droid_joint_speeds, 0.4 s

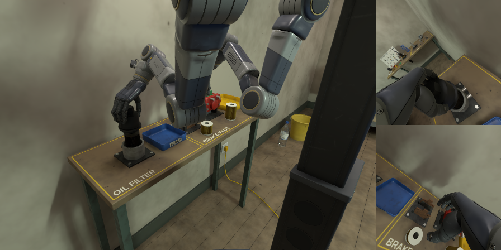R joints -65 24 80 116 -10 -85 -25, 451 -205 214, 0 0 -100, 100 2 0, 74, tips 15 2 125, 21 91 126, 4 91 125, -12 92 122, -27 90 109. L joints -31 34 9 71 -44 -112 95, 502 137 175, 0 0 -100, -7 -100 0, 64, tips 15 -10 124, 21 -88 126, 4 -89 125, -13 -82 122, -27 -84 109. Torso joints 763. Base. Camera -158 505 496, 62 -65 -44, -72 -69 0

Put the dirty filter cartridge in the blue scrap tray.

[-0.41, 0.04, -0.06, -0.15, -0.20, 0.20, 0.28, 0.23, 0.000, 0.000, 0.000, 0.000, 0.000, 0.000, 0.000, 0.000, 0.000, 0.000, 0.000, 0.000, 0.000, 0.000, 0.000, 0.40, -0.61, -0.17, 1.04, 0.47, 0.78, -1.85, 0.49, 0.000, 0.000, 0.000, 0.000, 0.000, 0.000, 0.000, 0.000, 0.000, 0.000, 0.000, 0.000, 0.000, 0.000, 0.000, 0.002, 0.000, 0.000, 0.000]
